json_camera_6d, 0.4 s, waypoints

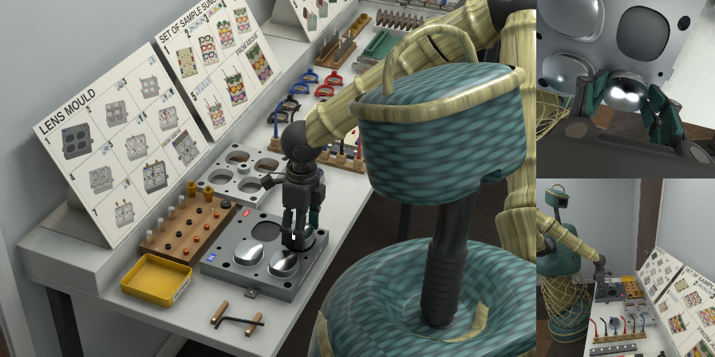R 70 114 1626, 1 81 59, 42 -54 73, 65. Base. Camera 1115, -1 -81 -59
{"arm": {"position": [0.070, 0.114, 1.626], "rotation": [-0.907, -0.242, 0.345, 0.421, -0.539, 0.730], "gripper": 0.065}, "base": [0.000, 0.000, 0.000]}

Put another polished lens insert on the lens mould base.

{"arm": {"position": [0.071, 0.122, 1.631], "rotation": [-0.913, -0.239, 0.331, 0.408, -0.537, 0.738], "gripper": 0.055}, "base": [0.000, 0.000, 0.000]}
